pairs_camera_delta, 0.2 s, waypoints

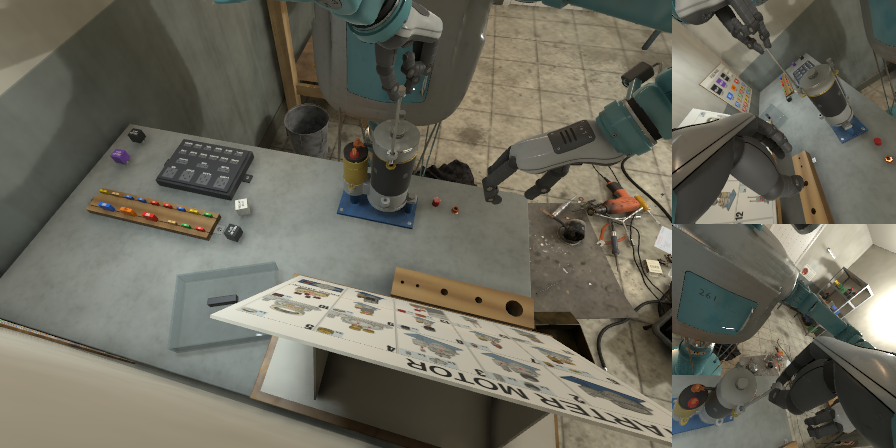R 93 -189 461, 7 48 87, 82 -53 22, 1, tips 16 35 124, 16 59 125, 7 44 65. L 266 -47 493, 4 52 85, 100 0 -4, 36, tips 15 -21 124, 24 -72 125, 6 -72 125. Base. Camera 668, -4 -52 -85

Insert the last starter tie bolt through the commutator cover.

R: position x=+0 y=+3 z=+4 grip=-1 thumb thumb_x=+1 thumb_y=+5 thumb_z=-1 index index_x=+0 index_y=-5 index_z=-1 middle middle_x=+0 middle_y=+0 middle_z=+0 | L: grip=+1 thumb thumb_x=+0 thumb_y=+0 thumb_z=+0 index index_x=+0 index_y=+0 index_z=+0 middle middle_x=+0 middle_y=+0 middle_z=+0 | base forward=+0 left=+0 turn_left=+0.0
